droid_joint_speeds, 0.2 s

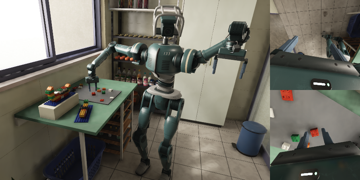R joints 71 105 -103 101 -91 59 -58, 247 -570 71, 0 1 -100, 81 -59 -1, 44. L joints 10 128 -1 93 128 -97 2, 332 479 451, 0 0 -100, 0 -100 0, 110. Torso joints 463. Base. Camera 1275 559 679, -78 -51 -37, -56 83 4

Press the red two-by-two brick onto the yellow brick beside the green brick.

[-0.11, 0.06, -0.18, -0.13, 0.10, -0.26, -0.33, 0.60, 0.01, 0.00, 0.00, 0.00, 0.00, 0.00, 0.00, 0.00, 0.000, 0.000, 0.000, 0.00]
